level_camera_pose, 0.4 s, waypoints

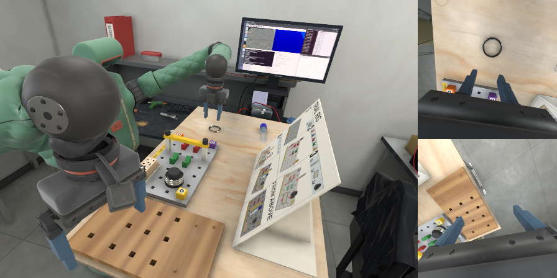R -134 304 222, 0 100 0, -55 -1 -83, 110. L 40 409 863, 0 100 1, 95 1 -32, 46. Base. Camera 1581, 3 52 85, 100 -6 0
R466576306500600500445499417110 L510602466500600501595501468046 B500500500

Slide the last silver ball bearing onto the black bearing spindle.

R466576305500600500444500417110 L514610477500600500595500468081
